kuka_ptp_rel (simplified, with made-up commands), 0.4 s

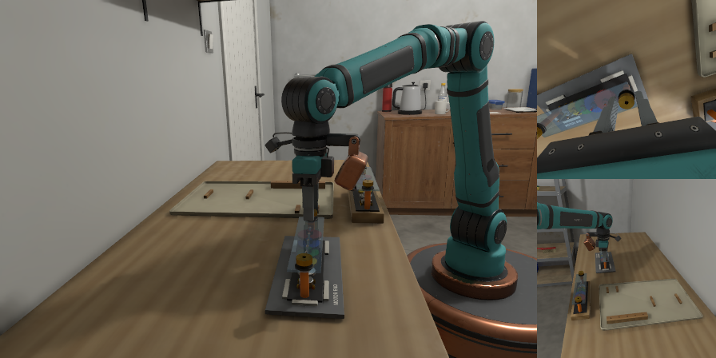R joints -29 15 90 0 75 -126, 711 359 884, 0 0 -100, -42 -91 0, 32. Camera 871 1058 1160, -10 -96 -27, -99 12 -5

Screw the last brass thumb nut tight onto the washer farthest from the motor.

PTP_REL {A1 -0.02, A2 0.02, A3 -0.02, A4 -0.03, A5 0.01, A6 -30.73}
